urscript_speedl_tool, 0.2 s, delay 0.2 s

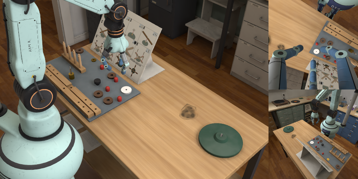R -73 780 1046, 0 100 -1, -61 1 80, 52, tips 0 -40 147, 27 15 147, -27 15 147. Base. Camera 1039, 0 65 76, 100 1 0

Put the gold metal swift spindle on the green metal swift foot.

speedl(in_tool([0.027, 0.227, 0.066, 0.03, -0.03, 0.31]), a=5)
rq_move(190)
set_thumb([0.000, 0.026, 0.000])
set_index([-0.001, 0.002, 0.000])
set_middle([0.001, 0.001, 0.000])
set_base([0.000, 0.000, 0.00])
